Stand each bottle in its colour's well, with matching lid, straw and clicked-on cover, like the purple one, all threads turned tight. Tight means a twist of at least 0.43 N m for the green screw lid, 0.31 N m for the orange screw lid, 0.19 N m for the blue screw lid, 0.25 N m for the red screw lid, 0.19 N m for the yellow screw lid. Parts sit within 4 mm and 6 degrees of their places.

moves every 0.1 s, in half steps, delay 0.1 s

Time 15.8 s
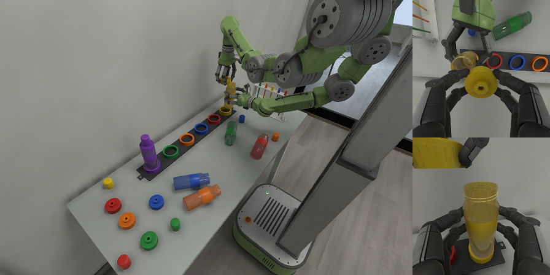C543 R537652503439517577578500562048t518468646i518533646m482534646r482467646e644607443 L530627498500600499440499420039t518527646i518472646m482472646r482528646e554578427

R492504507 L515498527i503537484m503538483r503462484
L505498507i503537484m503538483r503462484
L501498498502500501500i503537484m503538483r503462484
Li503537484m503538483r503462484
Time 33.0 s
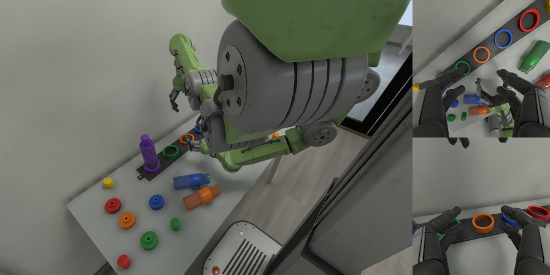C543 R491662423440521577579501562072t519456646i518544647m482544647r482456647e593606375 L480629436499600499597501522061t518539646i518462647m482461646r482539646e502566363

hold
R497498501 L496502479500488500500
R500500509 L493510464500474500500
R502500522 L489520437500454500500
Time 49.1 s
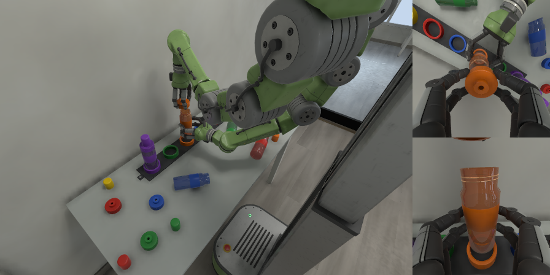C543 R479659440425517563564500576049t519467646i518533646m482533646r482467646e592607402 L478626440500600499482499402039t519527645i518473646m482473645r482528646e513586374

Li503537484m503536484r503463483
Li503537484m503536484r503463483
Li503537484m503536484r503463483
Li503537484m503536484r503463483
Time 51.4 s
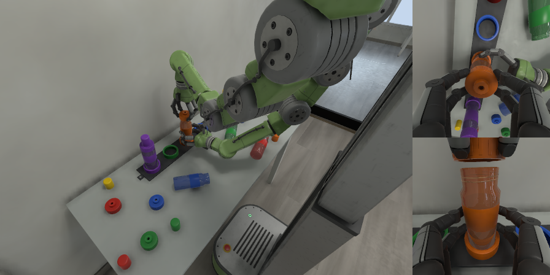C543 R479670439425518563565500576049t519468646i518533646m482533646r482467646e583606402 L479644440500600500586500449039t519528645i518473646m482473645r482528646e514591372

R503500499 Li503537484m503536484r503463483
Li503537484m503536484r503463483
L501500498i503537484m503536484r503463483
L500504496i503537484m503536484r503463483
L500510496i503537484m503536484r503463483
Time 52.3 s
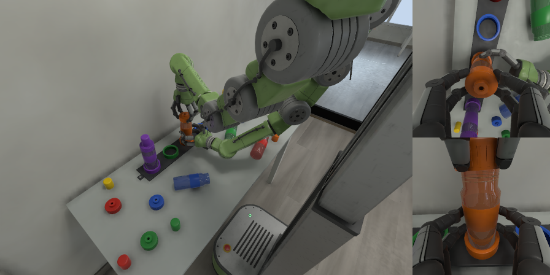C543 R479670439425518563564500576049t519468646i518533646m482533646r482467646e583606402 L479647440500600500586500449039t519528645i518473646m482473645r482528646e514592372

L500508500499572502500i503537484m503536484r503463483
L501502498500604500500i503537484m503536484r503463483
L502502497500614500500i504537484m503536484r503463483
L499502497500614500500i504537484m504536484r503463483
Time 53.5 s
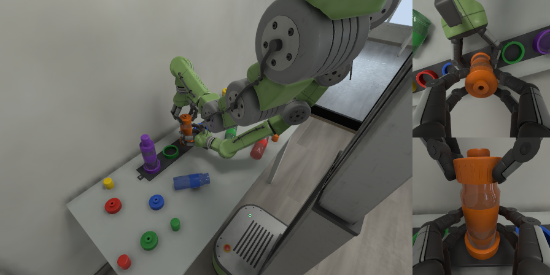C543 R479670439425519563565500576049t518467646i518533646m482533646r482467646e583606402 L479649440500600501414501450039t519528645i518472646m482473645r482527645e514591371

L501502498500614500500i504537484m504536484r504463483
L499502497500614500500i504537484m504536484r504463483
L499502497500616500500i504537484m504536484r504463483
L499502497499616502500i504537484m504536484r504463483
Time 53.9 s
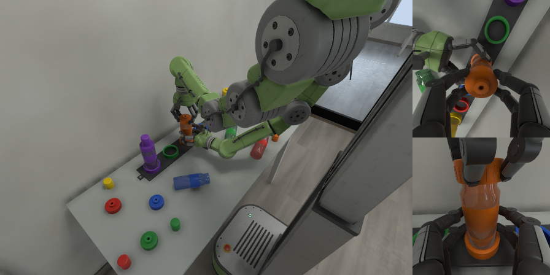C543 R479670439425519563565500576049t518467646i518533646m482533646r482467646e583606402 L479649440501600501408500539039t519527645i518472646m482473645r482527645e514591371

L501502498501614503500i504537484m504536484r504463483
L501502498502614501500i504537484m504536484r504463483
L499502497500614500500i504537484m504536484r504463483
L499502497500616500500i504537484m504536484r504463483
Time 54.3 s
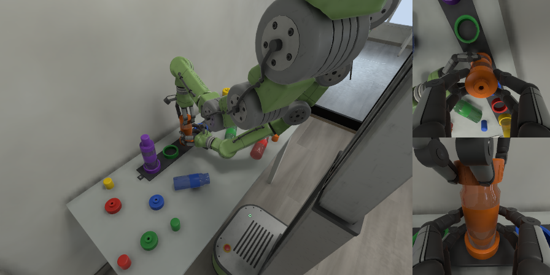C543 R479670439425519563565500576049t518467646i518533646m482533646r482467646e583606402 L479650440501600501466500594039t519527645i518473646m482473645r482527645e514590371

L499502497500616500500i504537484m504536484r504463483
L501502498500614500500i504537484m504536484r504463483e500502500
L501502498500614500500i504537484m504536484r504463483
L501502498500616500500i504537484m504536484r504463483
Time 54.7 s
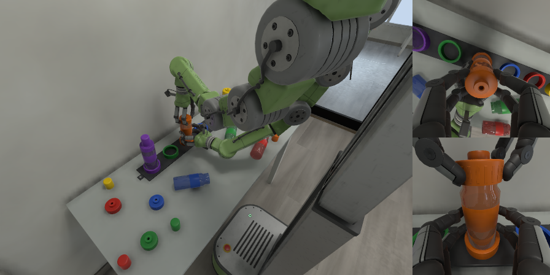C543 R479670439425519563565500576049t518467646i518533646m482533646r482467646e583606402 L479650440501600500536500593039t519528645i518473646m482473645r482527645e514589372

L499502497500616500500i504537484m504536484r504463483
L499502497500614500500i504537484m504536484r504463483
L501502498500614500500i504537484m504536484r504463483
L501502498500586500500i504537484m504536484r504463483
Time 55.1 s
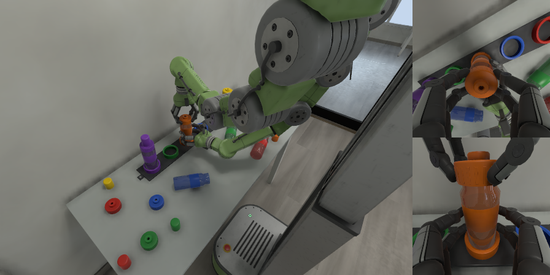C543 R479670439425519563565500576049t518467646i518533646m482533646r482467646e583607402 L479650440500600500596500527039t519528645i518473646m482473645r482527645e514589372

L501502498500542500500i504537484m504536484r504463483
L499502497500512500500i504537484m504536484r504463483
Li504537484m504536484r504463483
Lt499476492i503535485m503534485r503464484
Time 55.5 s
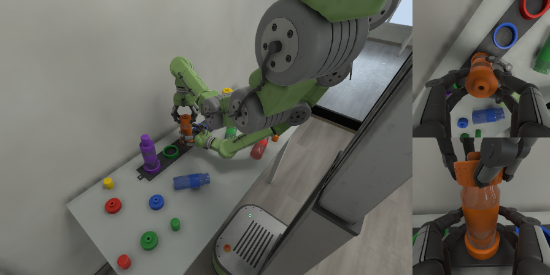C543 R479670439425519563565500576049t518467646i518533646m482533646r482467646e583607402 L479650440500600500600500499039t519528645i518473646m482473645r482527645e514588372

L501500498t499488497i502518495m502518495r502482495
L501498498t500501500i500500501m500500501r500500501
Li500499500m500499500r500501500
Lt500501500i500499500m500499500r500501500
Lt500501499i500499499m500498499r500501499
Lt500502500i500497500m500497500r500502500
L501498498500472500500t500508500i500491500m500491500r500507500
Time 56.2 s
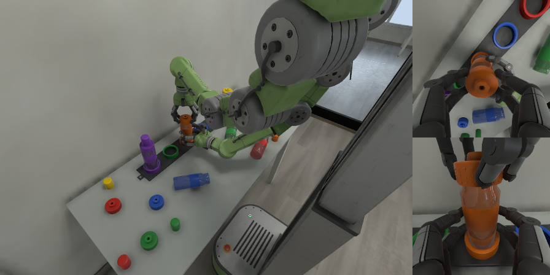C543 R479670439425519563565500576049t518467646i518533646m482533646r482467646e583607402 L479650440500600499600500498045t519531645i518470646m482470646r482531646e514588372

L501498498500428500500t499509501r500508501
L501498498500398500500t499505501m500495501r500506501
L501500498500388500500i500498500r500502500
L501498498499388502500t500499500
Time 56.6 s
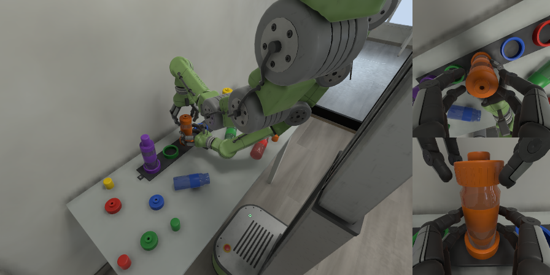C543 R479670439425518563565500576049t518467646i518533646m482533646r482467646e583607402 L479650440501600500587500550061t518539646i518462646m482462646r482538647e514589372

L501498498499388502500
L503498499500390500500
L503500499500390500500
L501498498500388500500
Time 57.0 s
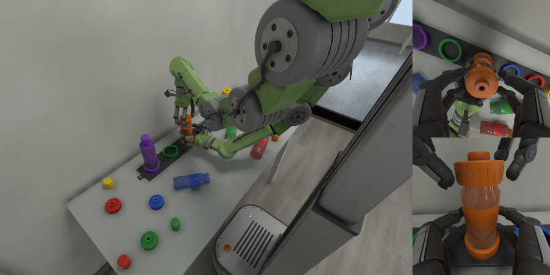C543 R479670439425518563565500576049t518467646i518533646m482533646r482467646e583607402 L479650440501600500524500597060t518538646i518462646m482462647r482538646e514590372

L500498500500388500500
L501500498500388500500
L500498500499388502500
L501498498499390502500
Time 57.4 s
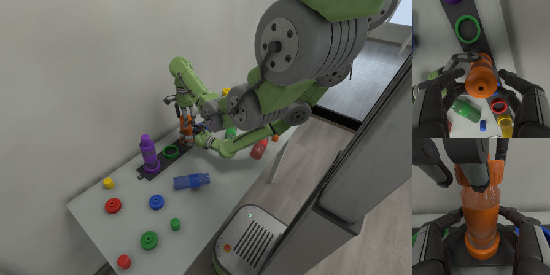C543 R479670439425518563565500576049t518467646i518533646m482533646r482467646e583607402 L479650440501600500455500589060t518538646i518462646m482462647r482538646e514590371

L503498499500390500500
L503500499500388500500
L501500498500388500500
L501498498500388500500
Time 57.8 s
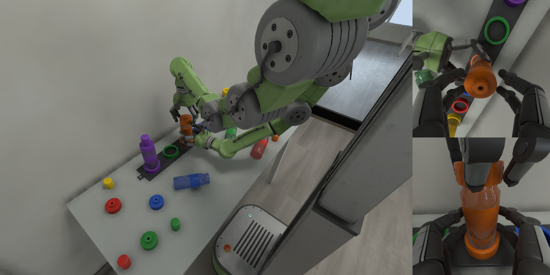C543 R479670439425518563565500576049t518467646i518533646m482533646r482467646e583607402 L479650440500600500402500519060t518538646i518462646m482462647r482538646e514591371

L501498498500388500500
L502498501500388500500
L503500499500390500500
L501500498500390500500
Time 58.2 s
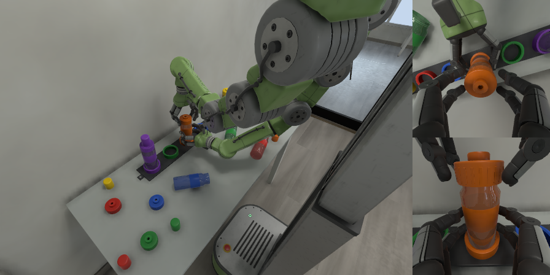C543 R479670439425518563565500576049t518467646i518533646m482533646r482467646e583607402 L479650440500600500419500442060t518538646i518462646m482462647r482538646e514591371

L501498498500388500500
L501498498500416500500
L501500498500460500500
Rt500526493i499461484m499460485r499540484
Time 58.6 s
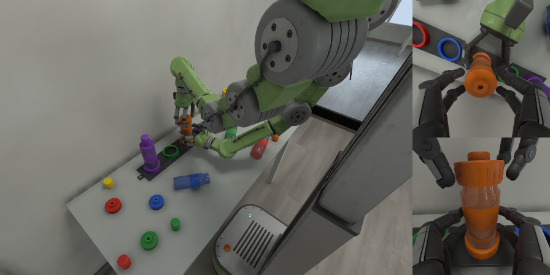C543 R479670439425518563565500576049t518467646i518533646m482533646r482467646e583607402 L479650440500600500472500404060t518538646i518462646m482462647r482538646e515592371

hold
hold
Lt500494500i500506500m500506499r500494500
L501500498t500488500i500512500m500512499r500488500
L501502498t500488500i500512500m500512500r500488500
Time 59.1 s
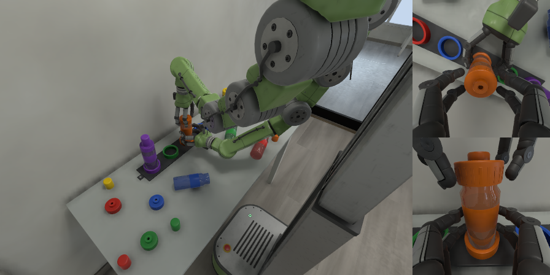C543 R479670439425518563565500576049t519467646i518533646m482533646r482467646e583607402 L479650440500600500473500404058t518537646i518463646m482463647r482537646e514592371

Lt500498500i500504500m500504500r500496500
L501500498500528500500t500490497i500517496m500516496r500485496
L501502498500572500500t500479492i500532488m500531488r500471489
L501502498500602500500t500473489i500539483m500538483r500463483
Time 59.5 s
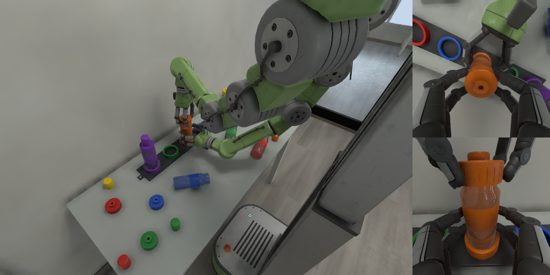C543 R479670439425518563565500576049t519467646i518533646m482533646r482467646e583607402 L479650440500600500467500406044t518529646i518470646m482471646r482529646e514592371

L501500498500610500500m500536484
L501500498500612500500r500466485
L501500498500612500500
L501498498500612500500t499476491
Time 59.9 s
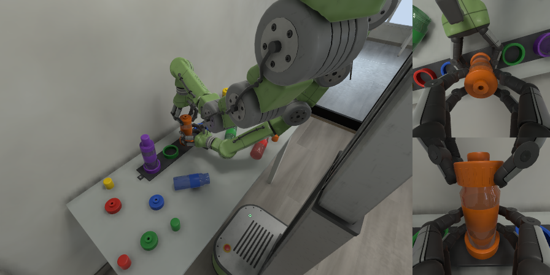C543 R479670439425518563565500576049t518467646i518533646m482533646r482467646e583607402 L479650440500600500411500455040t519527645i518471646m482473646r482526645e514591371

L501500498499612502500
L501500498502612501500
L502500497502612501500
Rt500526492i499461484m499461485r499540484 L502500497500612500500
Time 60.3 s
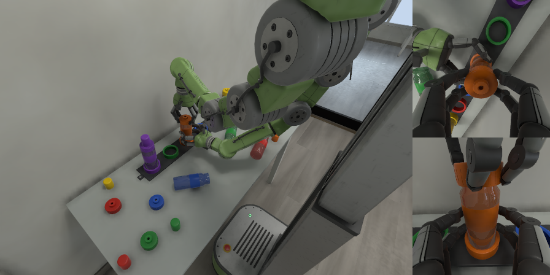C543 R479670439425518563565500576049t518467646i518533646m482533646r482467646e583607402 L479650440500600501406500534041t519527645i518471646m482473645r482527645e514591371

L501500498499612502500
L501500498500612500500
Re500498500 L501500498500612500500e498502503
L499500497500612500500
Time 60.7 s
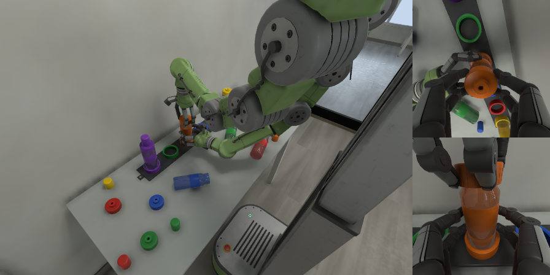C543 R479670439425518564565500576049t519467646i518533646m482533646r482467646e583607402 L479651440500600500460500592040t519527645i518471646m482473646r482527645e514590371

L499500497500612500500
L499500497500594500500
L501498498500566500500
L501498498500546500500
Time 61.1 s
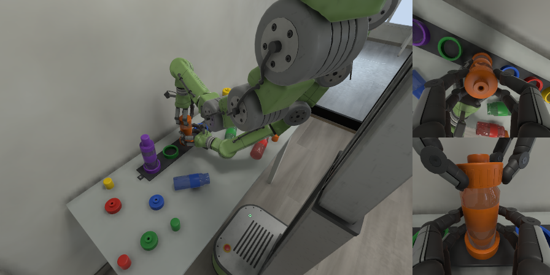C543 R479670439425518564565500576049t519467646i518533646m482533646r482467646e583607402 L479651440501600500535500594040t519527645i518471646m482473646r482527645e514590371

Ri499461484m499461486r499540484 L501498498500538500500
L498498499499538502500
L500498500499540502500
L501498498500534500500
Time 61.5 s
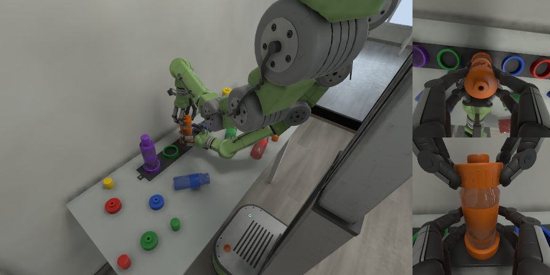C543 R479670439425518564565500576049t519467646i518532646m482533645r482466646e583607402 L479651440501600500558499581040t519527645i518471646m482473646r482527645e514590371

L501498498500524500500
Rt500527492i499462485m499461486r499540484 L498498499500516500500
Ri499462485m499462486r499541483 L500498500499514502500
L500498500499516502500
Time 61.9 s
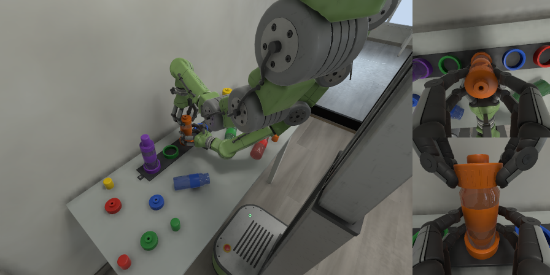C543 R479670439426519564566500575049t519467646i518532645m482533645r482466646e583607402 L479651440501600500574499567040t519527645i518471646m482473646r482527645e514589371

L500498500500516500500
Ri499462485m499462486r499541483 L500498500500516500500
Ri499462485m499462486r499541483 L501498498500516500500
Ri499462485m499462487r499541483 L501498498499516502500
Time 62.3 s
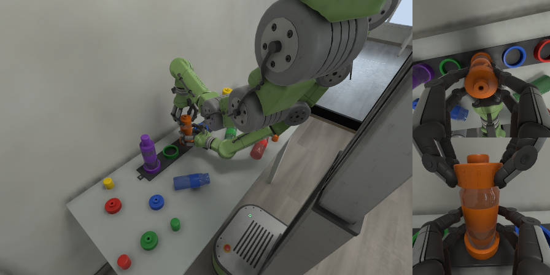C543 R479670440426519565566500575049t519467646i518532645m482533645r482466646e582607402 L479651440501600500580499560040t519527645i518471646m482473646r482527645e514589372

L500498500499516502500i501537484m501535484r501466486
L500498500500518500500i501537484m501535484r501466486
L500498500500518500500i501537484m501535485r501466486
R501498498500500500500i499463486m499463487r499542482 L501498498500494500500i501537484m501535485r501466486
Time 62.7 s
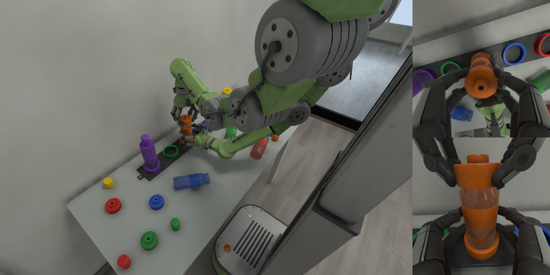C543 R479670440426519565566500575049t519467646i518532645m482532645r482466646e582606402 L479651440500600500584500554040t520527645i518471646m482473645r482527645e514589372

Li502537484m502534485r502466486
Li502537484m502535485r502466486
Li502537484m502535485r502466486
Li502537484m502535485r502466486
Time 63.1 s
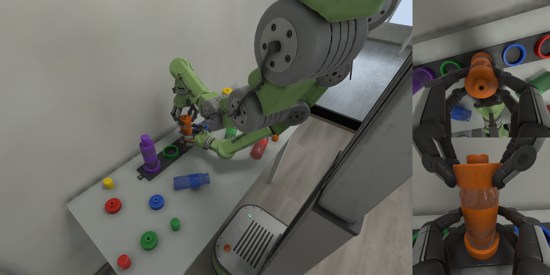C543 R479670440427519566567500574049t519466647i518532645m482532645r482466646e582606401 L479651440501600500583499556040t520528645i518471646m482474645r482527645e514589371

Rt500515497i499480495m499480496r499523494 Lt499487496i501520494m501519494r501482494
R504498497t500501500i500499500m500499500r500501500 L501496498t500501500i500501500m500501500r500499500
Rt500499500i500501500m500501500r500499500 Li500499500m500499500r500501500
Rt500499500i500501500m500501500r500499500 Lt500501500i500499500m500499500r500501500
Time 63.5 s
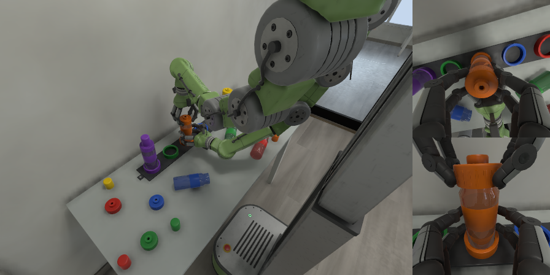C543 R480670440427519565567500574052t519465647i518533645m482533645r482464647e582607401 L479651440501600500583499556044t520530646i518470646m482473646r482529646e514589371

Rt500499500i500501500m500501500r500499500 Lt500501500i500499500m500498500r500501500
Rt500498500i500502500m500502500r500498500 Lt500502500i500498500m500498500r500501500
R508496493t500492500i500509501m500509501r500492500 L503490499t499509500i500491500m500490500r500509500
R519494483i500509501m500509501 L503480499t499510500m500490500r500511500
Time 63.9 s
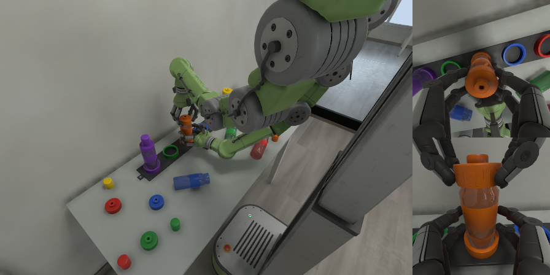C543 R480670439427519565566500575057t519462647i518535646m482535645r482461647e583607401 L479650440501600500583500555048t520532646i518468646m482470646r482531646e514589371

R535490469496500503500r500496500 L500460496t499506500i500495500m500493500r500507500
R554484452488500505500 L494436490
R554482448468504508500t499500500 L480432475499494502500t499499501
R539484455443512512500 L458446456499486502500r500500501
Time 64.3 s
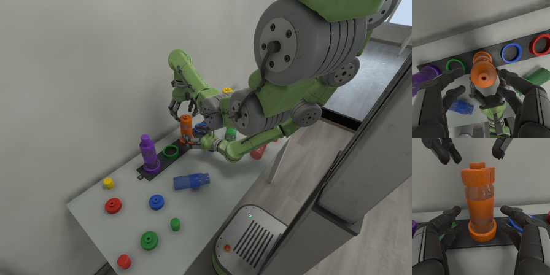C543 R488669432426522564567506574071t519456647i518543646m482543646r482456647e593608401 L478640439500600500583500556062t519540646i518461646m482462646r482539646e514588371

R520488461428518515500 L442464440498482499500
R509492464423522515500 L432474433498478499500
R502492464422526514500 L431476430500476500500
R500492463423532512500 L434478429500476500500
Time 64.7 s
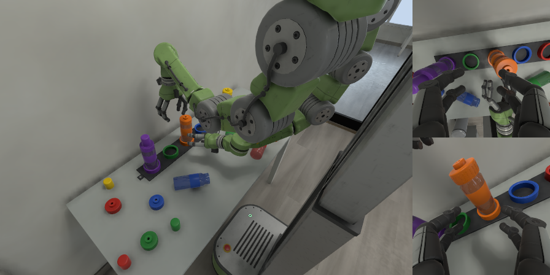C543 R492667424431546556572547550071t518456647i518543646m482544646r482456647e604607403 L465633426500600500574500567062t518539647i518461646m482461646r482539647e510587366

R501492462427536508500 L437478428498476499500
R501494462429540504500 L440478426497476501500
R500494463430544502500 L445482422499476502500
R497494464432548499500 L450484417499476502500
